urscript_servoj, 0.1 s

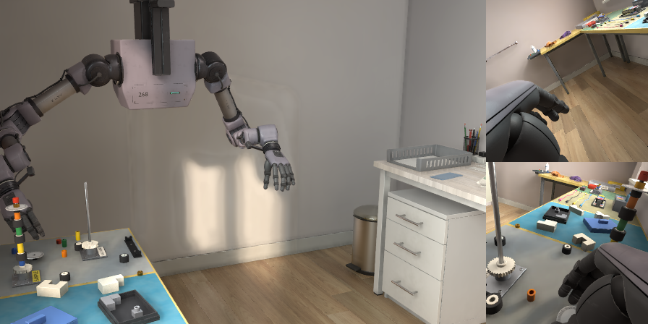R joints -12 59 95 83 -40 0, 451 -487 834, 5 41 -91, 100 -2 4, 29, tips 15 25 124, 22 69 125, 5 69 126, -11 40 66, -27 38 59. L joints -23 28 130 20 -53 19, 402 307 862, 21 -18 -96, -97 4 -22, 96, tips 15 12 123, 26 -105 124, 5 -106 125, -16 -106 122, -40 -102 103. Torso joints 525. Base. Camera 2037 -574 1379, -88 41 -22, 42 91 0
servoj([-0.2034, 1.0376, 1.6607, 1.4478, -0.7045, 0.0056]) # right
rq_move(177) # right
set_thumb([0.015, 0.025, 0.124]) # right
set_index([0.022, 0.069, 0.125]) # right
set_middle([0.005, 0.069, 0.126]) # right
set_ring([-0.011, 0.040, 0.066]) # right
set_little([-0.027, 0.038, 0.059]) # right
servoj([-0.4084, 0.4826, 2.2752, 0.3571, -0.9194, 0.3316]) # left
rq_move(0) # left
set_thumb([0.015, 0.012, 0.123]) # left
set_index([0.026, -0.105, 0.124]) # left
set_middle([0.005, -0.106, 0.125]) # left
set_ring([-0.016, -0.106, 0.122]) # left
set_little([-0.040, -0.102, 0.103]) # left
set_torso([0.525])
set_base([0.000, 0.000, 0.0000])

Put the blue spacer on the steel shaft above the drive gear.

servoj([-0.2823, 1.1542, 1.5683, 1.7039, -0.6406, -0.1776]) # right
set_thumb([0.014, 0.024, 0.125]) # right
servoj([-0.4080, 0.4802, 2.2752, 0.3543, -0.9208, 0.3299]) # left
set_base([0.000, 0.000, -0.0004])
